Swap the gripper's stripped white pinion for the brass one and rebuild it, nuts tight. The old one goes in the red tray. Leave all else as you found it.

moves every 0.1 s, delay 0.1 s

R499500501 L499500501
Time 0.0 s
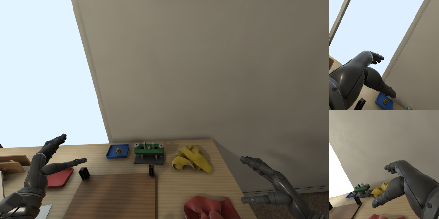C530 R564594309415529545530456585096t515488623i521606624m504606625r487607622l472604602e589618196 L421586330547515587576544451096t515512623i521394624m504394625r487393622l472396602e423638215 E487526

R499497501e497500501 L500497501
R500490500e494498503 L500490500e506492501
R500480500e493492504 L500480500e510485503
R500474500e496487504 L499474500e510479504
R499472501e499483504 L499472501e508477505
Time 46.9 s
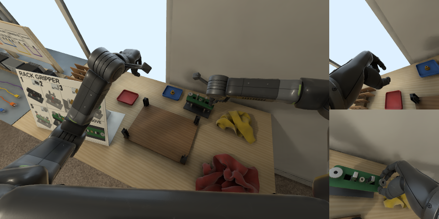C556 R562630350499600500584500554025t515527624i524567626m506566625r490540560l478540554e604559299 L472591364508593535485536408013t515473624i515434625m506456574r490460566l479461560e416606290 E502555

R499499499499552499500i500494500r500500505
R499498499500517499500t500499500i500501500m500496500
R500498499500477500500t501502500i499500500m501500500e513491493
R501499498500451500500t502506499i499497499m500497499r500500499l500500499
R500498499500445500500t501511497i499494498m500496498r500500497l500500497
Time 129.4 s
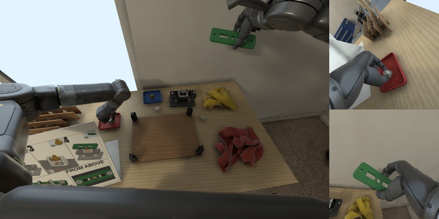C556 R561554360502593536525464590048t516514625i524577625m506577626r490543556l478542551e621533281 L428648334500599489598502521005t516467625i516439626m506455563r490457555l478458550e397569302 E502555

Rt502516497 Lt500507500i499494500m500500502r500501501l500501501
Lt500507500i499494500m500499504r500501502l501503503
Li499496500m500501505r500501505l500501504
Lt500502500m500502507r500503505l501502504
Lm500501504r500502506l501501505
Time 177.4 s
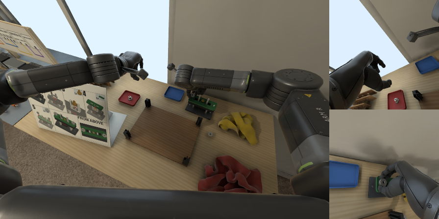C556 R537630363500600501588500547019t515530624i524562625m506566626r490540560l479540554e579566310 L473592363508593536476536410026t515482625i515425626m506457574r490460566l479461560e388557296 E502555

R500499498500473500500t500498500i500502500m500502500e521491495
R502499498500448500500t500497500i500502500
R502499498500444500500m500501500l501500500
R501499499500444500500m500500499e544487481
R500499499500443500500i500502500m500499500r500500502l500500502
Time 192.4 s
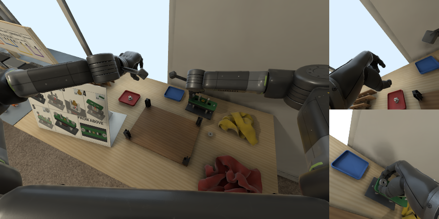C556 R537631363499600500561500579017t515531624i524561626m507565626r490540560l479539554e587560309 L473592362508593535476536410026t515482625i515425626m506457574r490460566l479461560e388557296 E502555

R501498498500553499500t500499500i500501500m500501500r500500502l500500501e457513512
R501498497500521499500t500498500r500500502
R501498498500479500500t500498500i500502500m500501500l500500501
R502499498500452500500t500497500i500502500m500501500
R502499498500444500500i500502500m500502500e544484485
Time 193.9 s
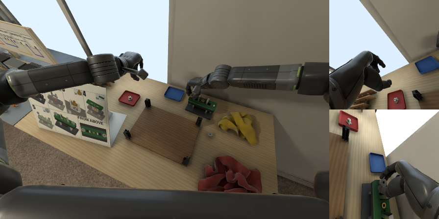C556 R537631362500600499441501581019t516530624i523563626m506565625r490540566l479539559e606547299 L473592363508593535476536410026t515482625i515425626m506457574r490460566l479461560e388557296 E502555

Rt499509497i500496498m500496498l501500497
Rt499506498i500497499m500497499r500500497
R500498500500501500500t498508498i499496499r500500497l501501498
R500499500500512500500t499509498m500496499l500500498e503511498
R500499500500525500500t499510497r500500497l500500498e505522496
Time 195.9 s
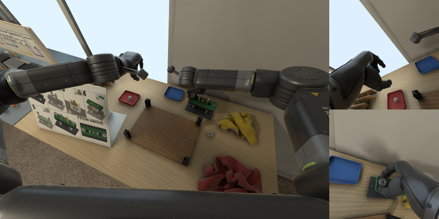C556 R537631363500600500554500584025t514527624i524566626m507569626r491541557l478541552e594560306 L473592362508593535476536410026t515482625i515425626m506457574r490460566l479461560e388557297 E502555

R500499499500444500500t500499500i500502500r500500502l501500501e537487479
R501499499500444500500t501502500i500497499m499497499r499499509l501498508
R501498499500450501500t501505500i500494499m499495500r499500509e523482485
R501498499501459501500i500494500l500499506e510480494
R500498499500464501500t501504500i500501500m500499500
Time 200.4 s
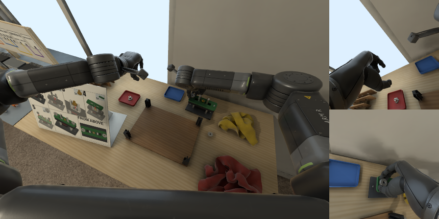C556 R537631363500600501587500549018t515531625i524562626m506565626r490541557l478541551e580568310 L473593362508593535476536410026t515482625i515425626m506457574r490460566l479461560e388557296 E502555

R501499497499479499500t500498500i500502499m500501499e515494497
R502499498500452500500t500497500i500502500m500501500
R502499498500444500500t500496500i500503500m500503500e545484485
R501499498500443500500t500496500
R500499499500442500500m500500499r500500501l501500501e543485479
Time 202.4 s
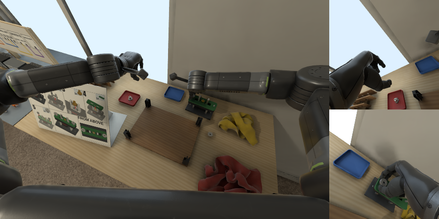C556 R537631363499600500557500582017t515531624i524561625m506565625r491540560l480539554e589560308 L473593363508593535476536410026t515482625i515425626m506457574r490460566l479461560e388557296 E502555

R501498498500556499500t500500499i500499500m500499500r500500501l500500501e455514513
Rt500499500i500501500m500501500
R501498497500491500500t500498500i500502500m500502500
R501499497499458500500t500498500m500502499
R502498498500445500500t500497500i500501499e542484487
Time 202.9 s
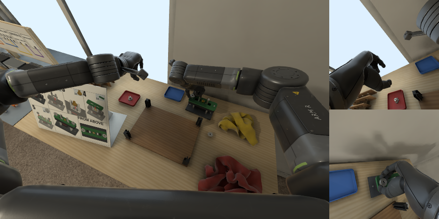C556 R538631363500600500585500552021t515530624i524564626m507567626r491540560l479539555e584563309 L473593362508593535476536410026t515482625i515425626m506457574r490460566l479461560e388557296 E502555

R501499498500444500500m500501500
R501499499500444500500t500499500m500499500e542485481
R500500499500443500500
R500499499500443501500i500501500r500500501e535485479
R501498499500448501500t500503501i500497501m500495500r499501506l500500505
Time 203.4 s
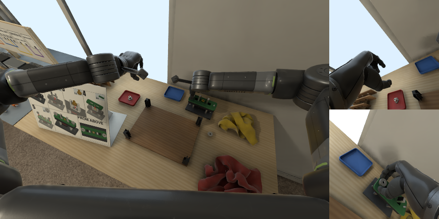C556 R537631363501600499504501600024t515528624i524565625m507568625r491540561l479539555e603555301 L472592363508593535476536410026t515482625i515425626m506457574r490460566l479461560e388557296 E502555

R502498499501457501500e512480492
R501499499500463501500t500504500i499496500m500495500
R500498500500470501500t500506500i499494500m500501500r500500501
R500498500501482501500t500503499i499497499m500498499
Rt500508498i500496499m500496499r500500498l500500499
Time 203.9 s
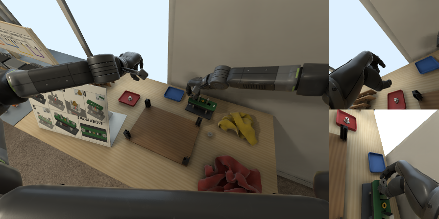C556 R537631363500600500441501581019t516529625i524562626m507565626r490540566l479539560e606547299 L472593363508593535476536410026t515482625i515425626m506457574r490460566l479461560e388557296 E502555

Rt500513496i499495498m499494498r500500497l500500497
Rt499510497i499496499m500496499l501500497
Rr500500497
R500499499500509500500t499512496i499495498m500495498r500500497l501501497
R500499499499522500500t499513496i499494498
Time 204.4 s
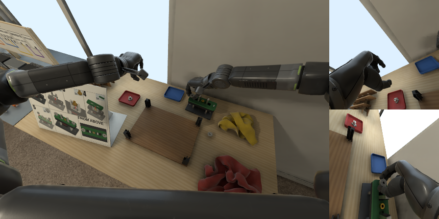C556 R537631363500600500442500582017t516530625i523561626m507564626r490540562l479539556e606548299 L472593363508593535476536410026t515482625i515425626m506457574r490460566l479461560e388557297 E502555

R501499500500532500500t499514496m499494498r500500497
R501499500500540500500t500509498i500496499m500495498r500501497l500500498
R501499500501548500500l500500498
R501499500500554500500m500495498r500501497l500500498e472514518
R501499500500557499500l500501498
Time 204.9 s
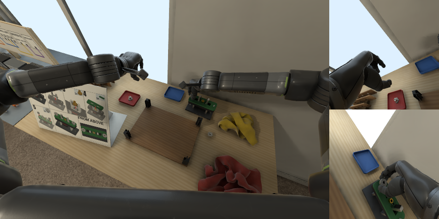C556 R537631363499600500511500599017t515531624i524561625m507565625r490541558l479540553e601556302 L473593363508593535476536410026t515482625i515425626m506457574r490460566l479461560e388557297 E502555

R501498500500557499500t501511497m499494498r500501498
R501498499500556499500t501511497e457513519
R501499498500556500500t501510497i499497499r499501499l500501499
R501499498500556500500r499502499e455513514
R501499497500545499500
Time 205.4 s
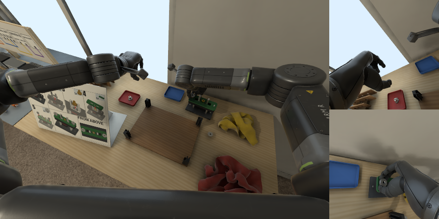C556 R537631363499600501589501546017t515531624i524562626m506565625r490542556l478542551e580563311 L473592362508593535476536410026t515482625i515425626m506457574r490460566l479461560e388557296 E502555

R500498497499524499500t501509498i499496499
Rt501510497i499495498
Rt501511497i499494498m500493497
Rt502513496m500492497
Rt501510498i499496499m500494498
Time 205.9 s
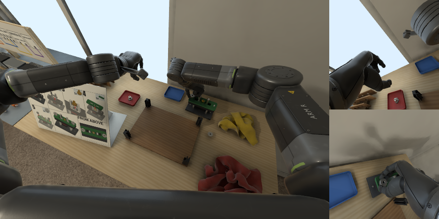C556 R537631363500600500597500526017t515531624i524561625m507565626r490543556l478542551e575564312 L473592362508593535476536410026t515482625i515425626m506457574r490460566l479461560e388557296 E502555

Rt500503499i499499499m500498499
Rt500499500i500501500m500501500
Rt500499500i500501500m499501500
Rt500498500i500502500m499502500
R501499499t500497500i500502500m500502500
Rt500497500i500503500m500503500
Rm500501500
Ri500502500m500499500r500499502l500499501
Rr500498506l501498505
R501499499501497500500r500498504l500498504
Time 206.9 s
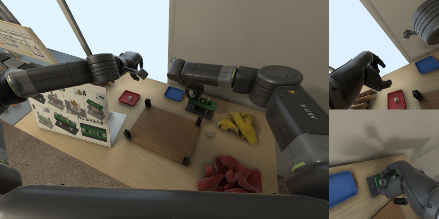C556 R537631363500600500596500527026t515527625i524566625m506568626r490543557l478541551e575564312 L473592363508593535476536410026t515482625i515425626m506457574r490460566l479461560e388557296 E502555

R501499498501478500500i499501500r501497504l501498504
R502499498500457500500r501498504l501499504
R502499497500446500500e542484488
R502499498500444500500t500504500i500497500m500496500r500501504l500500503
R501498499500444500500t500506500i500495500m500494500l500500502
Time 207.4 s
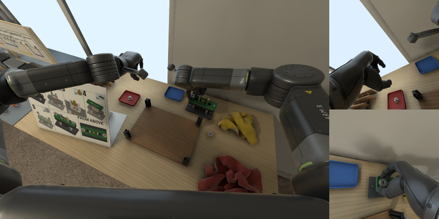C556 R537631363500600500566500575026t515527625i523567625m506567626r491539564l479539558e590559308 L473592362508593535476536410026t515482625i515425626m506457574r490460566l479461560e388557296 E502555

R501499499500451500500i500495500m500494500e536488482
R501499499500488501500t500500499i500495500
R500499500500528501500t499504499i500499500m500498499
R498500500500551501500t501509498i500497499m500497498r500500499l500500499e462513518
R499499499500556500500t503515496i499496498m500495497r500500497l501500497
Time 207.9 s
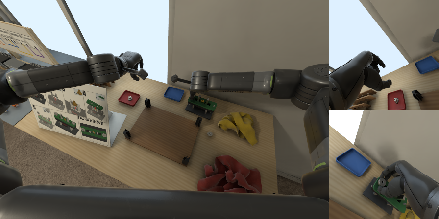C556 R537631363500600500547500588020t514528625i524563626m506563626r490540566l479539560e591559307 L472593363508593535476536410026t515482625i515425626m506457574r490460566l479461560e387557297 E502555

R500498499500557500500t503516496i499495498m499492497
R500498499500554499500m499491497r500500497e458514511
R500498498500536499500t504514496r500500497l501500497
Rt505511497m500492497
Rt506512497m500491497r499500497
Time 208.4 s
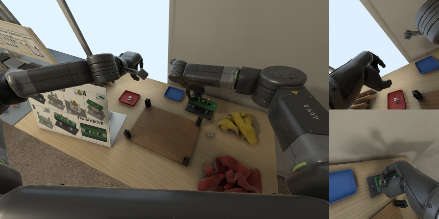C556 R537631362500600500596500528017t513531624i524562625m506564626r491540561l480539556e576564312 L473593362508593535476536410026t515482625i515425626m506457574r490460566l479461560e388557296 E502555

Ri498494498m500491496r499500497l500500498
Rt506513496l500500498
Rt503507498i499497499m500495498r500500499l500500499
Rt499500500i501500500m500500501r501500502l501500501
Rt500499500i500501500m500501500
Rt500498500i500502500m500502500
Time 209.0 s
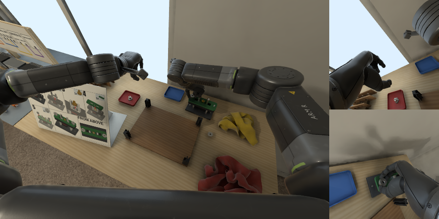C556 R537631362500600500596500528019t513530624i525563625m506565627r491540559l479539554e576564312 L473592362508593535476536410026t515482625i515425626m506457574r490460566l479461560e388557296 E502555

R501499499t500498500i499502500m500502499
Rt500497500i500502500m500503500
Ri500502500
hold
Rt501499500r499500502l500500502
Ri499500500m500500499l500500503
R501499499500489500500t502500500m500499499
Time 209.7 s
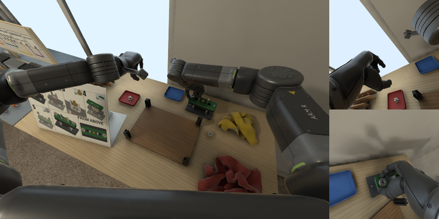C556 R537631362500600500596500528026t513527624i525567625m506568626r491540561l479539555e576564312 L473592363508593535476536410026t515482625i515425626m506457574r490460566l479461560e388557296 E502555

R501499499500468500500r500500502l500500503
R501499499500452500500r500500502e538485490
R502499498500445501500r500500502
R501499498500444501500t500505500i500495500m500495500r500500502l500500501e544484483
R501499498500444501500
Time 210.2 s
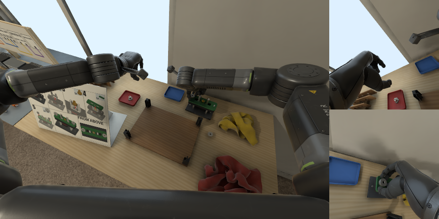C556 R538631362500600500559500581026t515527624i524567625m506567625r490540565l479539559e592559307 L473592363508593535476536410026t515482625i515425626m506457574r490460566l479461560e388557296 E502555

R501498499501467500500t500505500i500495500m500495500
R500498499501509500500t500501500i500499500m500499500e494501503
R499499500500542501500t500506498i499497499m500498499
R499499500500555501500t501511497i499495498m500496498r500500497l500500497e459514518
R500499499500556500500t502513496i499494498m500494497l501500497
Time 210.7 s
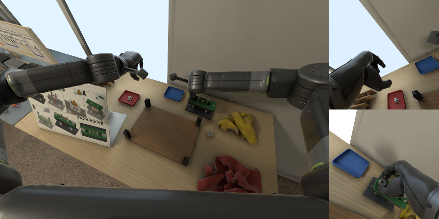C556 R537631363499600500556501583019t514529624i524564626m506564626r490540566l479539559e589560308 L472592363508593535476536410026t515482625i515425626m506457574r490460566l479461560e388557297 E502555

R500499499500556499500t504513496r500500497e454514514
R500499499500545499500t507512497r500500497l501501497
R499498499500525500500t509512497r500500497
R500499499500508500500t509511497i498494498
Rr500500497l500500498
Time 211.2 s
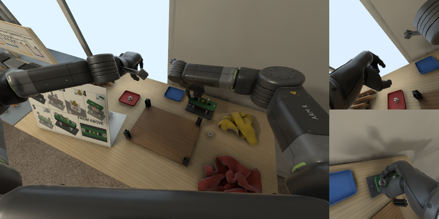C556 R537631362500600500596500528017t513531624i524563625m506564625r491540560l479540555e576565312 L473593363508593535476536410026t515482625i515425626m506457574r490460566l479461560e388557296 E502555

hold
Rt504508498i499496499m500495498
Rt501503500i500498500m500498500r500500501l500500501
Rt500499500i500501500m500501500
Rt500499500i500501500m500501500
R501499499t500498500i499502500m500502500
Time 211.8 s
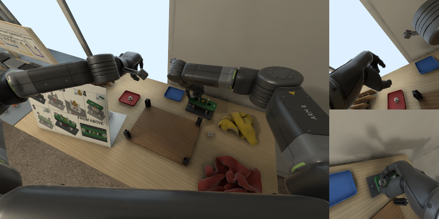C556 R537631362500600500596500527020t513530624i525564625m506566626r491540559l479540554e576565312 L473593362508593535476536410026t515482625i515425626m506457574r490460566l479461560e388557296 E502555

Rt500498500
Ri500501500
hold
R501499499500497500500
R501499499500478500500
R501499500500458500500e531488493
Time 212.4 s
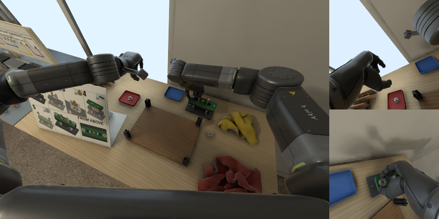C556 R537631362500600500593500538024t513528624i525566626m506567626r491540560l479540554e578564311 L473593363508593535476536410026t515482625i515425626m506457574r490460566l479461560e388557296 E502555

R502498499500447500500r500500501
R502499498500444500500t502502501i499496500m500496500r499501507l500499506e543484485
R501499498500444501500t502500501i499494500m500494500
R501499499500451501500t502500500i499494500
R500499499501487501500t501502499i499498499m500499499r500500501e510496495
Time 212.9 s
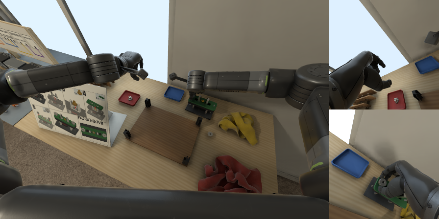C556 R538631363501600500526500596020t515528625i524563626m506563626r490540566l478539560e598557304 L472592363508593535476536410026t515482625i515425626m506457574r490460566l479461560e388557296 E502555

R499499499501527501500t500509498i499497499m500498499r500500499l501500499
R498499499500550500500t500514497i499495498m500496498r500500497l501500497
R499498499500556500500t501515496i499494498m500494497e456514518
R500498499500557500500t503513497i499493498m500493497r500500497l501500497
R500498499500553500500t506513497r500500497l501501497
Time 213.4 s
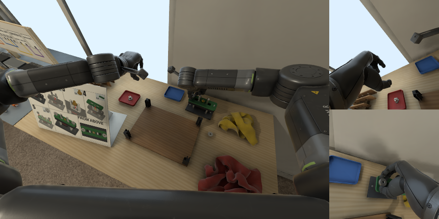C556 R538631362500600500583500556017t509531624i524562625m507564625r490540563l479539557e583562310 L473592363508593535476536410026t515482625i515425626m506457574r490460566l479461560e388557296 E502555

R500499499500535500500t509512497
R500499499500515499500t511513497m499492497r500500497l500500498
Rr500500497l500500498
hold
Rr500501497l500501498
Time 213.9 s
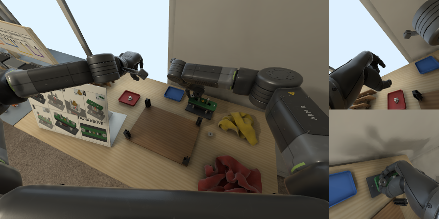C556 R537631362500600500596500528017t514531624i525562625m506564625r490540558l479540553e576565312 L473592362508593535476536410026t515482625i515425626m506457574r490460566l479461560e388557296 E502555

hold
hold
Rr500501499l500501499
R501500499
hold
Rr499501499l500501499
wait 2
Rt503506498i499497499m500496498
Rt500501500i500500501m500499500r501500500l500499501
Rt500499500i500501500m500501500
Rt500499500i500502500m500502500
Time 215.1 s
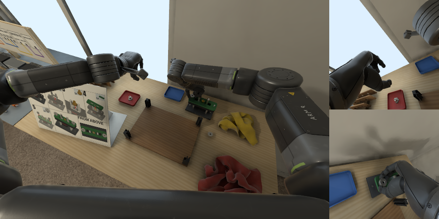C556 R538631363500600500596500528020t514529624i525563626m506565626r490542556l478541551e576565312 L473592363508593535476536410026t515482625i515425626m506457574r490460566l479461560e388557296 E502555

Rt500498500i500502499m500502500
Rt500497500i500503500m500503500
Ri500503500
Rm500501500
Rt501499500i499502500m500499500r500498503l501499503
Rt501500500i499501500r500498506
R501498499500489501500t501500500r499499505e509493499
